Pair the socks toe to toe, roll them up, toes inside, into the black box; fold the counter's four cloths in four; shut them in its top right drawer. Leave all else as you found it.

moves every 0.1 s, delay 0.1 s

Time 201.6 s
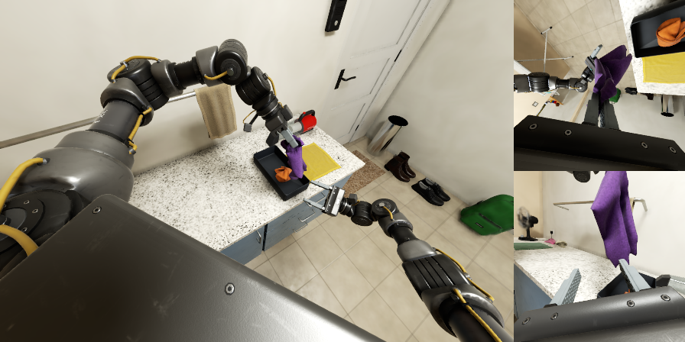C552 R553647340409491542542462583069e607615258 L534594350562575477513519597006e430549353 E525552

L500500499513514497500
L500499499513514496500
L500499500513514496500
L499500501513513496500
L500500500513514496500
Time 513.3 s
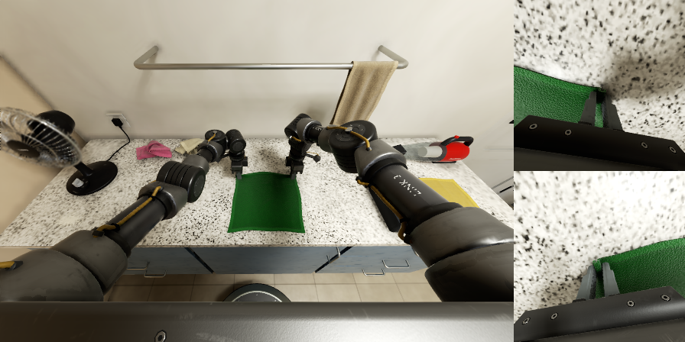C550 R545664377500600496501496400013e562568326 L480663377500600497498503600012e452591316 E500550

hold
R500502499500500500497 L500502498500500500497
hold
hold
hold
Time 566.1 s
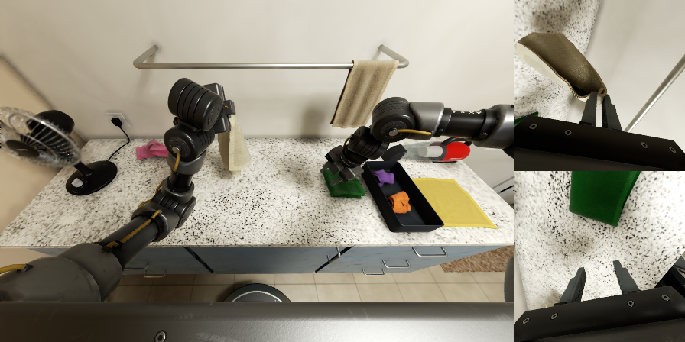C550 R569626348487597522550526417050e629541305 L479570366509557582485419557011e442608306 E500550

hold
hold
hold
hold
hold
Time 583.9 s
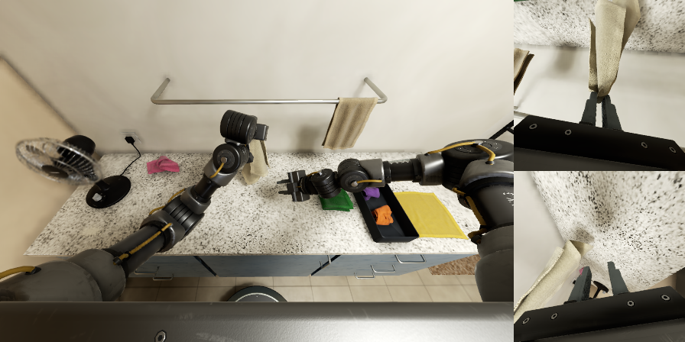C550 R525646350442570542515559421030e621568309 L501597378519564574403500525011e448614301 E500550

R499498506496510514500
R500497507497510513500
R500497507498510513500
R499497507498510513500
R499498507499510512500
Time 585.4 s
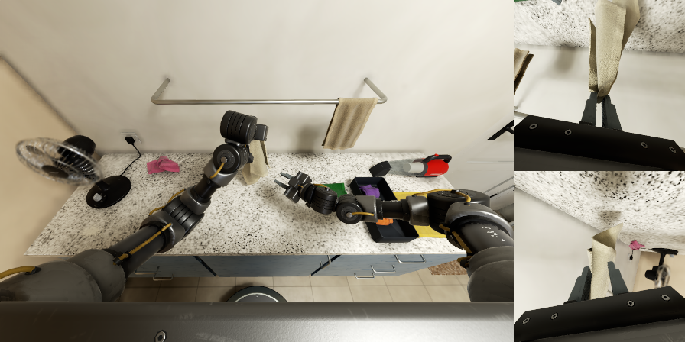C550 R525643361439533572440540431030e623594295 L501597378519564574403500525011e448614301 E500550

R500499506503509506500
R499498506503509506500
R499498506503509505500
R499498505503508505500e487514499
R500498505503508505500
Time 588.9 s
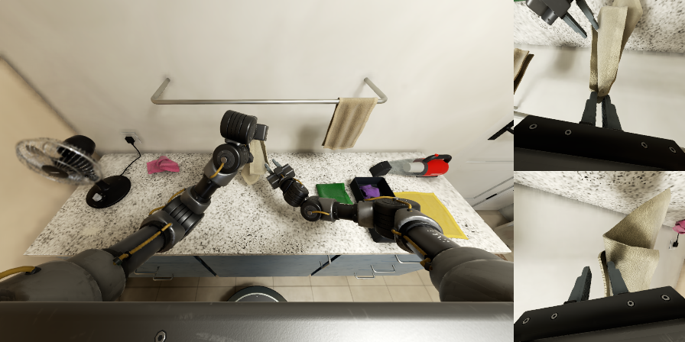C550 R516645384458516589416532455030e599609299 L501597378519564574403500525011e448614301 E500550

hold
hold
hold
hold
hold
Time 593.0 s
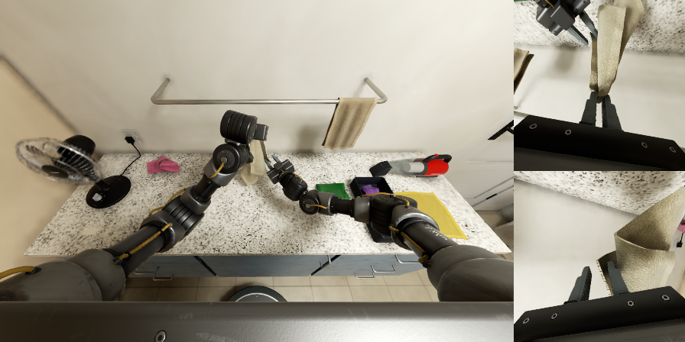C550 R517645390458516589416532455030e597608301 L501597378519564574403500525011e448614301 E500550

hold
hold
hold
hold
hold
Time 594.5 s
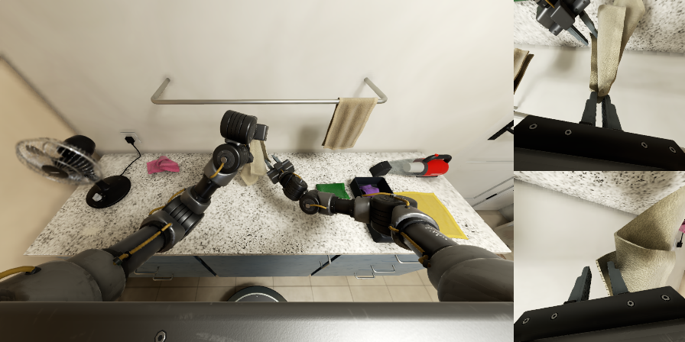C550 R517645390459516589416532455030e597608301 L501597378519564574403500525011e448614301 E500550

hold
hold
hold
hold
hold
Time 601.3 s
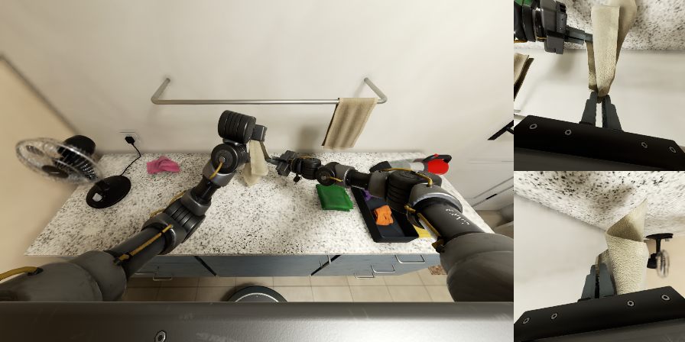C550 R515646390423534555450522416003e604592310 L500598378520565573404497529011e449615299 E500550

R506496498499499494500e506484506 L493502500501506506500
R506495498498499494500 L493502500500506505500
R506495497498498494500 L493504499500507506500
R506495496499498493500 L492504498500507507500
R507494495499498492500 L492504498500508507500
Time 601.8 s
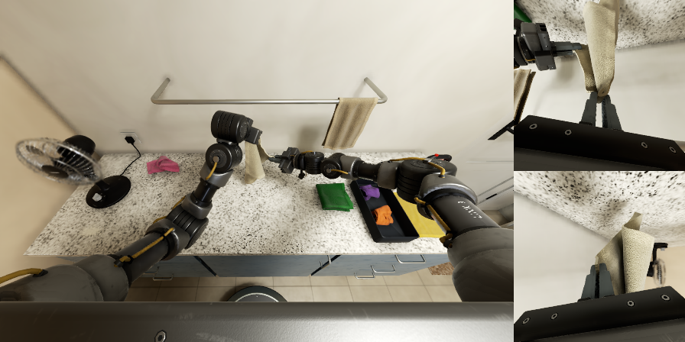C550 R518643389426543552454525414003e607584312 L496600377522567571410486541011e451618296 E500550

R508493495498498492500 L491505497500508507500
R508493493498498492500 L491506496500508507500
R508492491498498492500 L490506495500509507500
R508490489498498492500 L490507493500509508500
R509490487498498491500 L490508492500509508500
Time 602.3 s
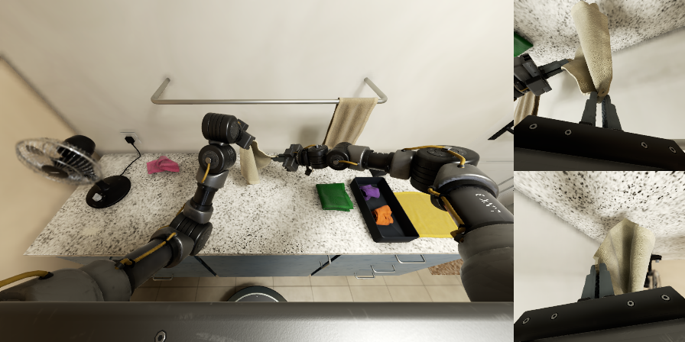C550 R522639385432555548461528412003e611575313 L491603375524570567420475554011e454621292 E500550

R508490485498498491500 L490509490500509508500
R508489483498498491500 L491509488500510508500
R507488481498497491500 L491510487500510509500
R507488480498497491500 L492510485500509508500
R506488478498498491500e506476500 L492511483500509508500
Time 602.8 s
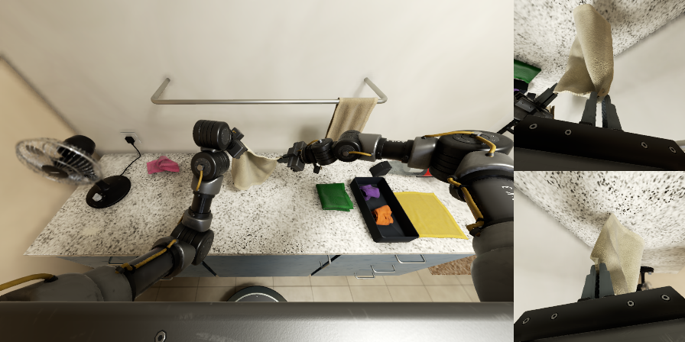C550 R527634377440567544469531410003e616564313 L486607370524574563435464567011e456624287 E500550

R505488476498498491500e503477501 L493510482500509508500
R505488475498498491500e504478500 L494510481500509508500
R504489474498498492500e503480500 L494510480500509508500
R503490474498498492500 L496509479500509507500
R502490474498498492500 L496508479500509507500
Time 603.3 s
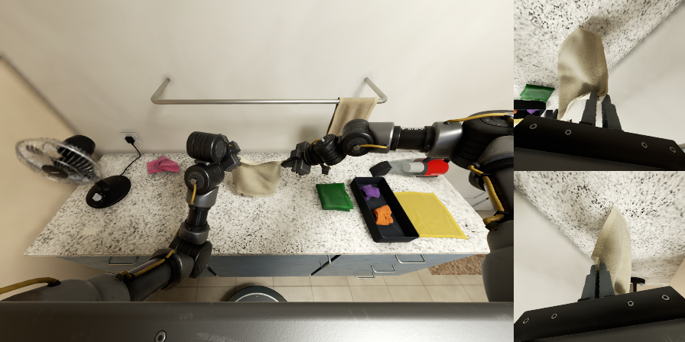C550 R530627364450577540477533408003e619553313 L483613360524577559453455576011e455629280 E500550

R502490475498498492500 L497508479500508507500
R501491475498498493500 L497508479500507506500
R501492476498498493500 L497507480500507506500
R501493476499498494500 L498507480500507506500
R501493477499498494500e491483504 L499506481500507506500
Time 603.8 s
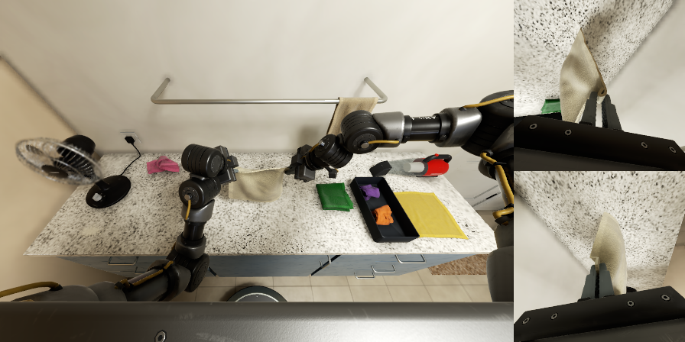C550 R531622351459584537484533407003e617544314 L482617348523579556471450582011e453634273 E500550

R500494478498498494500e488481505 L499506481500506505500
R500493479498499494500 L498505481500506505500
R500494480499499495500 L498505483499506505500
R500496488500499497500 L499502490
hold
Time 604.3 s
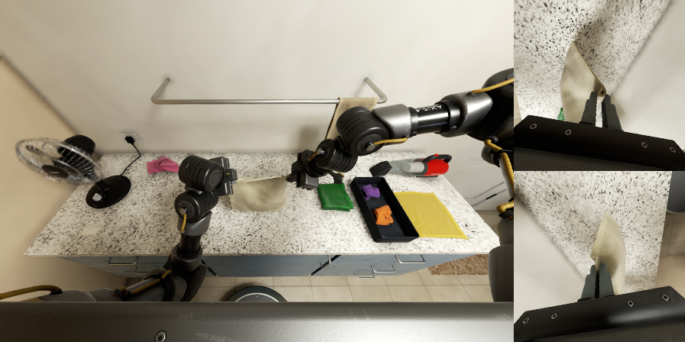C550 R531619340467588535489533406003e612536316 L481620339521582554485449584011e451636267 E500550

L501501500
hold
hold
hold
R499499499 L499499499
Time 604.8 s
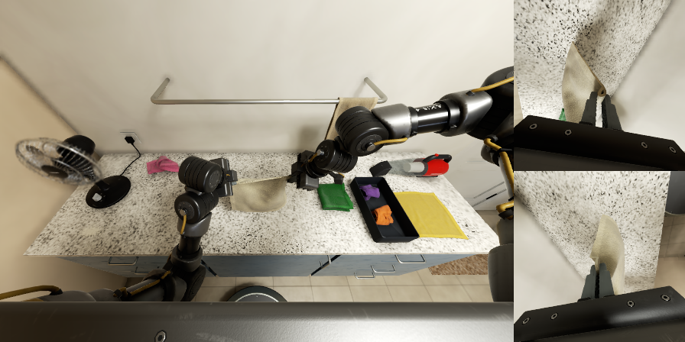C550 R531619339467588534490533406003e612535316 L481620339521582553485449585011e451637266 E500550

R498499499 L499499499
L499500500
hold
hold
hold
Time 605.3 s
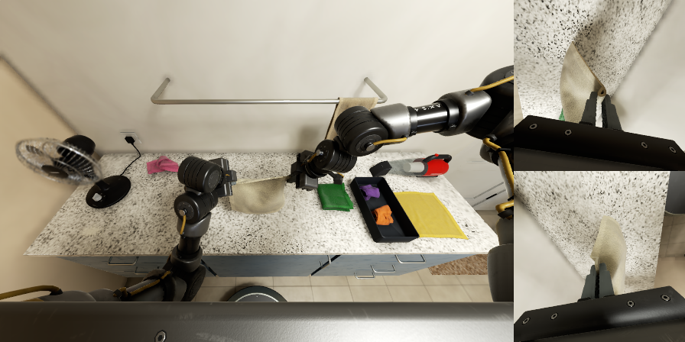C550 R531619339467588534490533406003e611535316 L481620339521582553485449585011e451637266 E500550

hold
hold
hold
hold
R500500499
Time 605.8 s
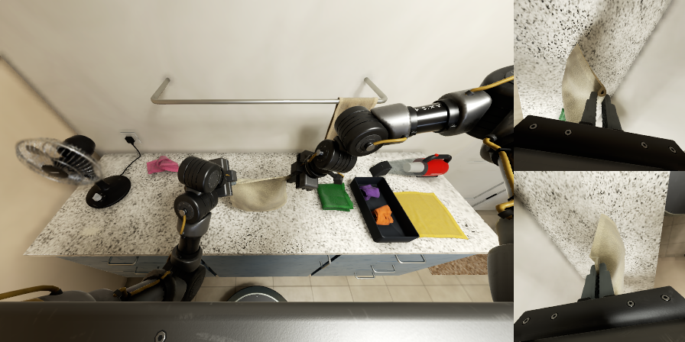C550 R531619339467588534490533406003e611535316 L481620339521582553485449585011e451637266 E500550

hold
hold
hold
hold
hold
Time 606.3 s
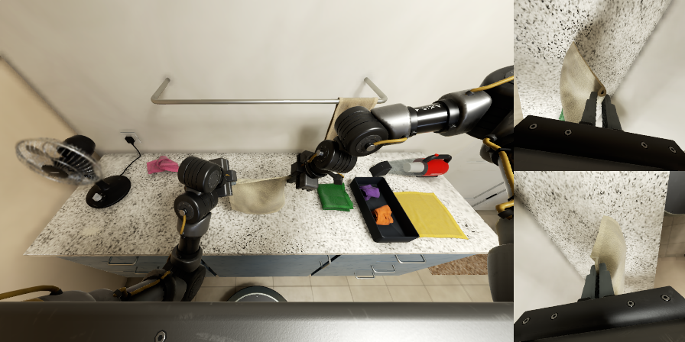C550 R531619339467588534490533406003e611535317 L481620339521582553485449585011e451637266 E500550

hold
hold
hold
hold
hold
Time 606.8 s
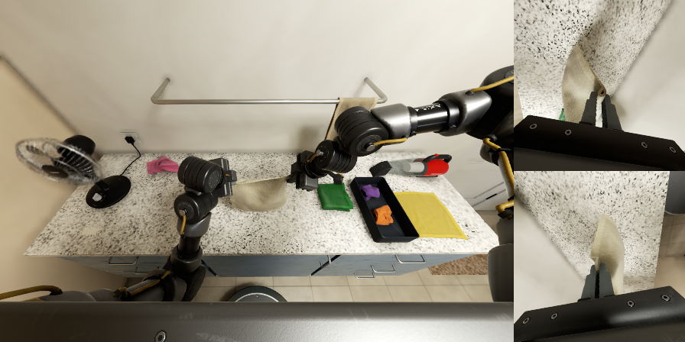C550 R531619339467588534490533406003e611535317 L481620339521582553485449585011e451637266 E500550

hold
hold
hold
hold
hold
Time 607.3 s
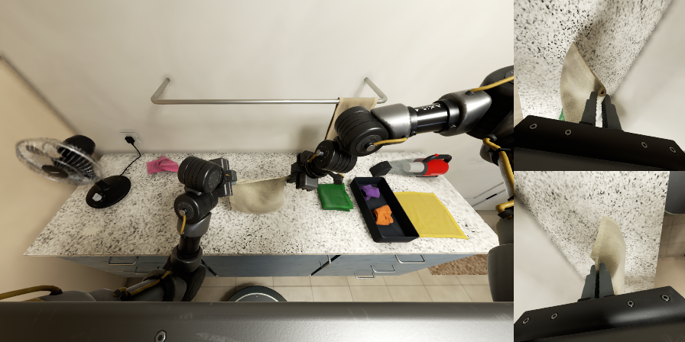C550 R531619339467588534490533406003e611535316 L481620339521582553485449585011e451637266 E500550

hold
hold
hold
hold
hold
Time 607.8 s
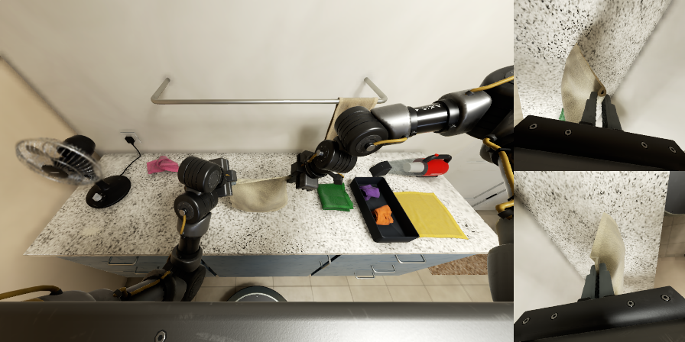C550 R531619339467588534490533406003e611535316 L481620339521582553485449585011e451637266 E500550

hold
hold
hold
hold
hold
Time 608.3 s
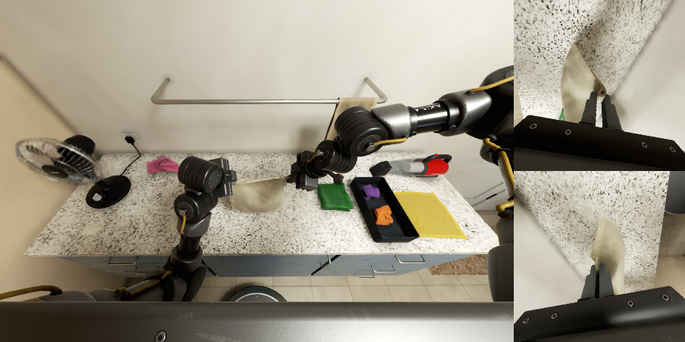C550 R531619339467588534490533406003e611535316 L481620339521582553485449585011e451637266 E500550

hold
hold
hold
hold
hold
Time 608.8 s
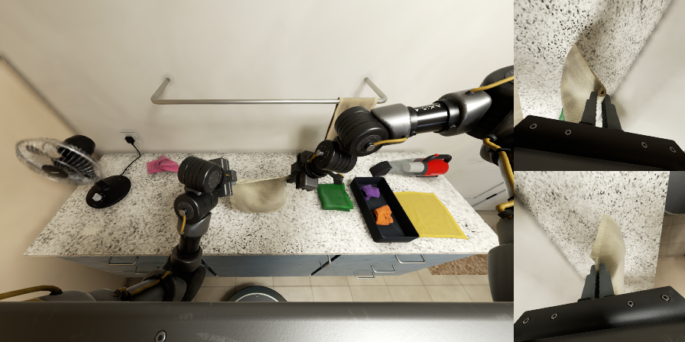C550 R531619339467588534490533406003e611535316 L481620339521582553485449585011e451637266 E500550

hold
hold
R500504500 L500507500
R500509501 L499514500
R500512501 L499518501
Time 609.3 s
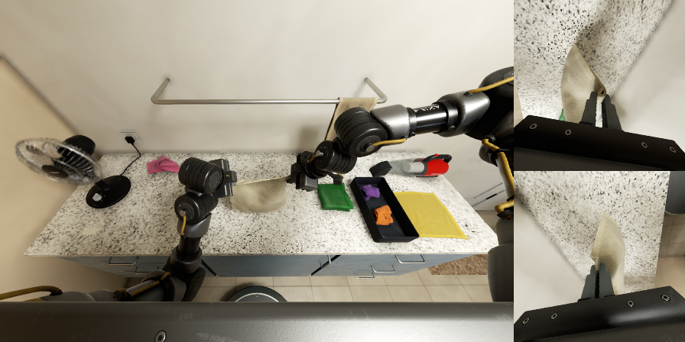C550 R531620339467588534490533406003e611535317 L481622339521582553485449585011e450637265 E500550

R500512501 L499518501
R500512501 L500519501
R500513501 L500520501
R500513501 L499521501
R500514501 L499521501
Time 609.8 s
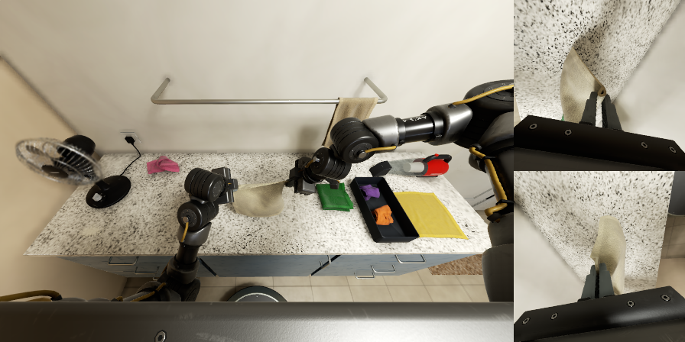C550 R531627340467588534490533406003e611541317 L481632339521582553485449585011e448640258 E500550

R500514506500500499500 L499519506
R500513512 L499517511
R500512518e496505503 L499515517500500501500
R501512522501500499500e495505504 L499513521
R500512524 L499512523499500501500
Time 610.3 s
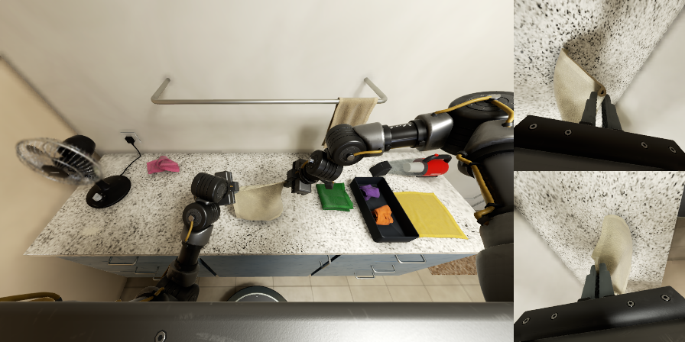C550 R531635346468588534490533406003e610547318 L480642345521582553485449585011e447641255 E500550

R500513524501500499500 L500513523
R500514524501500498500 L500514523
R500516524 L499516523499501501500
R500516524501501499500 L499515523
R500516524502501499500 L499516523
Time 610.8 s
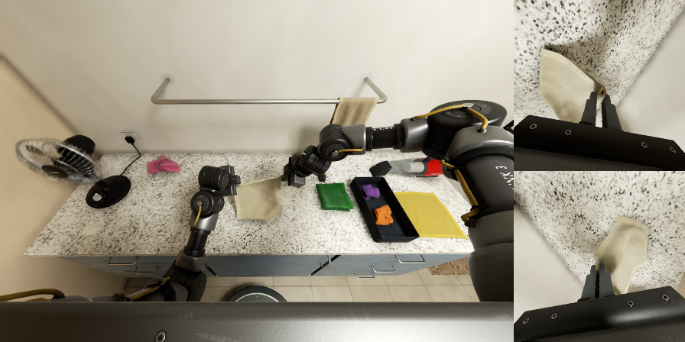C550 R530642359470589535491534407003e606552320 L480649358521583551486451586011e452638261 E500550

R500516524502500498500 L499516522500500501500
R500516522501500498500 L499516521499500501500
R500516521e487508504 L500516520
R499517520501500499500 L500517519499500501500e495494515
R500517519502500498500 L500517518e493495515
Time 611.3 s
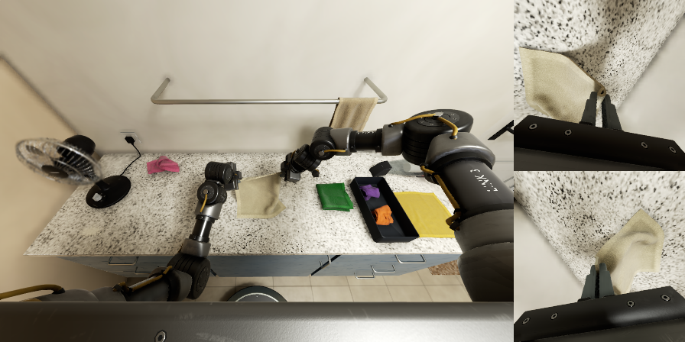C550 R530652371473589537491536407003e599558322 L480658369520584550487452587011e454635268 E500550

R500516518 L499516517e497495514
R500515517501500499500 L499515516500500500500e500494512
R500514517501501499500 L499514516499500501500e499493513
R500513516501501499500 L500514515
R500514515501500499500 L500514513
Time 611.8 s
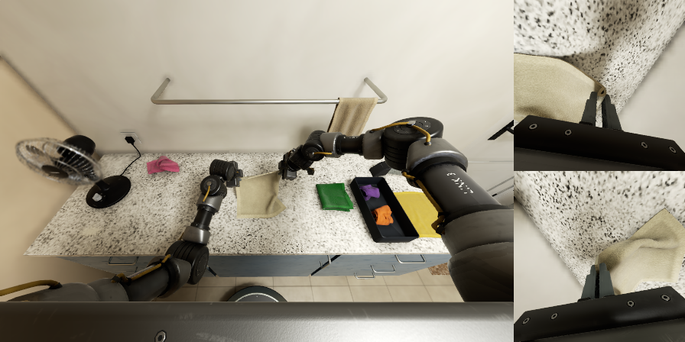C550 R530660381475589539491538408003e592564324 L480667378519586548488453588011e453632276 E500550

R500513514501500499500 L499513512500500501500
R500513513501500499500 L499512512
R500512512502500499500 L499512512
R500511511 L499511511499500500500
R500507507 L500506507
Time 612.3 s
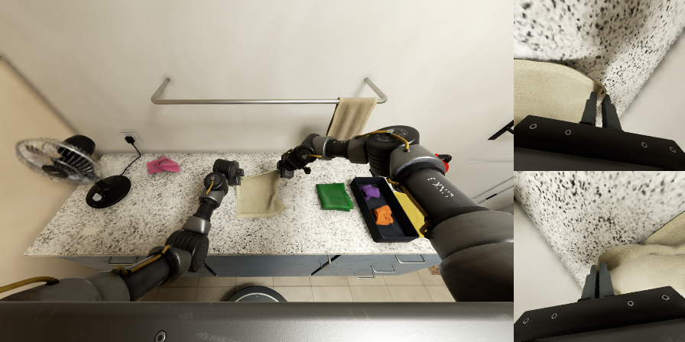C550 R530667388477588540492539409003e585570324 L480674385518586548489453588011e452628282 E500550

hold
hold
hold
hold
hold
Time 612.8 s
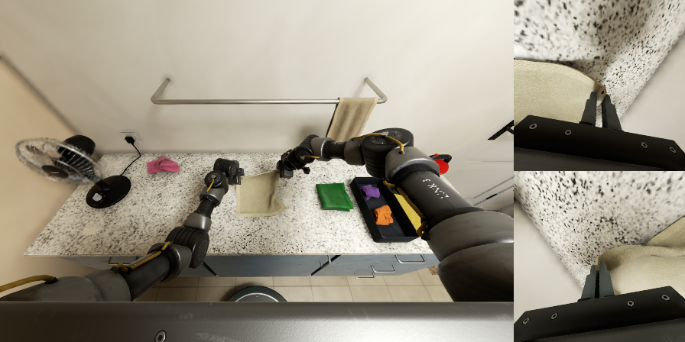C550 R530668389477588541491540409003e583572324 L480675386518586547489454588011e452627284 E500550

R501500501
hold
R501500500 L501500500
hold
L500500500
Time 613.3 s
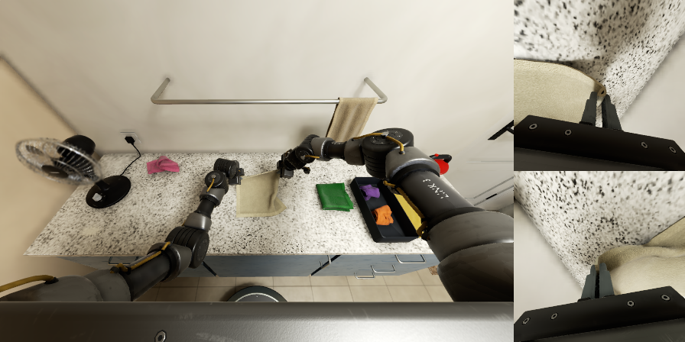C550 R530668389477588541492540409003e583572324 L480675386518586547489454588011e452627284 E500550

hold
R500499499 L499499499
R500495495499500500500 L500495495
R501490491499500501500 L501491491501500500500
R501487489499499502500 L501489489
R501487488498499503500 L500488488501500500500
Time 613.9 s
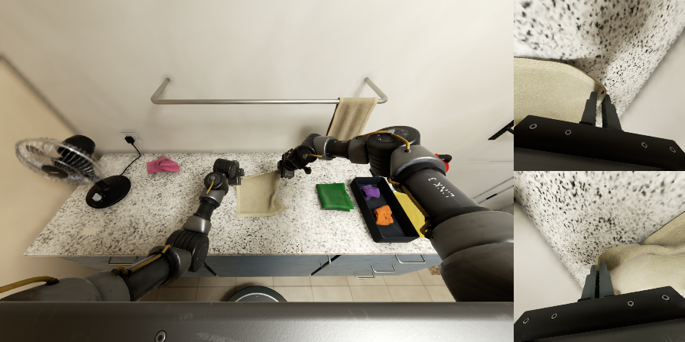C550 R531666387476589540491539408003e585570324 L480673384518586548489453588011e452628282 E500550

R501487487497499503500 L500487487501500500500
R501486486497499503500 L500487486501499500500
R501484485498499503500 L500486485501499500500
R502483484498499503500e516485498 L501485484501500501500
R502482483498499503500e515485498 L501484483501500501500
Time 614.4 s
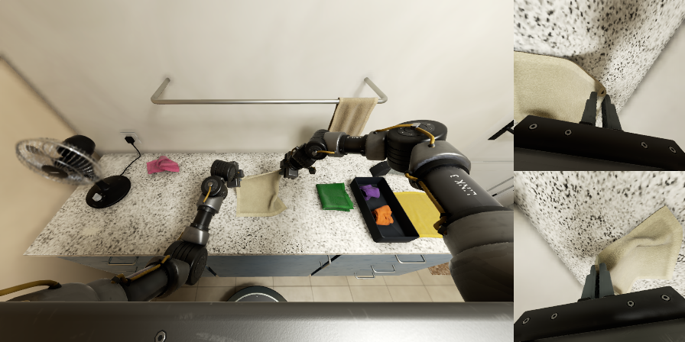C550 R531658379471589536490535407003e594565323 L480665376518585550488452587011e452632275 E500550

R501482483498499503500 L500484483
R501482483498499503500 L500484484
R500482484498499503500 L500484484
R501484485498500503500 L500485485500500500500
R501485485499500503500 L499486486
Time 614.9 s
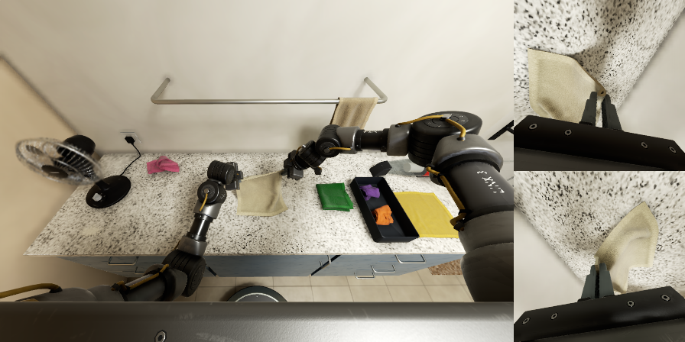C550 R531649371466588533490531406003e602558321 L481656367517584551488451586011e450635270 E500550

R500486486499499503500 L499487486
R500486487499499502500 L500488487
R500487489499499502500 L500489489
R500489490499500502500 L499490490
R500494494 L499494494
